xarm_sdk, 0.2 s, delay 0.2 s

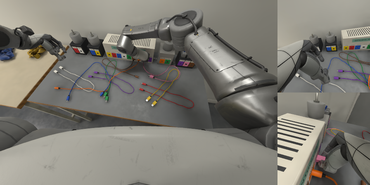R 685 -42 867, 41 -11 -90, -25 -97 0, 4, tips 16 35 133, 17 62 135, 7 48 67, -11 46 60. L 527 397 1048, 9 -33 -94, -96 -26 0, 13, tips 16 -30 122, 18 -72 123, 7 -47 80, -11 -43 71. Base. Head 0 62. Camera 115 4 1392, 47 0 -88, 0 -100 0
right.set_servo_cartesian([684.9, -41.7, 866.7, -179.9, -25.2, -14.6])
right.set_gripper_position(34)
right.move_thumb(16.0, 34.8, 133.4)
right.move_index(17.2, 61.8, 134.9)
right.move_middle(7.5, 48.5, 67.1)
right.move_ring(-10.7, 46.3, 60.2)
left.set_servo_cartesian([527.3, 397.3, 1048.2, -179.9, -20.1, -74.8])
left.set_gripper_position(110)
left.move_thumb(16.3, -29.8, 122.4)
left.move_index(17.7, -71.8, 123.1)
left.move_middle(7.1, -47.2, 79.9)
left.move_ring(-10.9, -43.4, 70.9)
base.move(0.0, 0.0, 0.0)
head.move(-0.1, 61.9)

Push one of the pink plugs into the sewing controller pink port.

right.set_servo_cartesian([687.7, -44.6, 864.7, -179.9, -25.7, -14.9])
right.set_gripper_position(0)
right.move_thumb(22.0, 79.7, 109.5)
right.move_index(27.2, 18.7, 106.9)
right.move_middle(7.4, 48.4, 67.1)
right.move_ring(-11.2, 46.8, 59.6)
left.set_servo_cartesian([529.6, 396.9, 1047.0, -180.0, -20.1, -74.8])
left.set_gripper_position(113)
left.move_thumb(16.5, -29.6, 121.8)
left.move_index(17.3, -71.7, 123.1)
left.move_middle(7.1, -47.3, 80.1)
left.move_ring(-10.9, -43.4, 71.0)
